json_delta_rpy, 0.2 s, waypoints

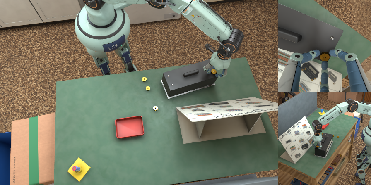R 574 332 119, 0 0 -100, 39 92 0, 32, tips 0 -24 146, 21 12 146, -21 12 147. Base. Camera 850 -241 1097, -35 18 -92, 51 86 -3

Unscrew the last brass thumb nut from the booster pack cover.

{"arm": {"position": {"x": -0.2, "y": -0.1, "z": 0.1}, "rotation": {"roll": -0.2, "pitch": 0.5, "yaw": -29.5}, "thumb": {"thumb_x": 0.0, "thumb_y": -0.5, "thumb_z": 0.5}, "index": {"index_x": -0.1, "index_y": 0.2, "index_z": -0.3}, "middle": {"middle_x": -0.3, "middle_y": 0.6, "middle_z": -0.2}}, "base": {"forward": 0.0, "left": 0.2, "turn_left": 0.0}}
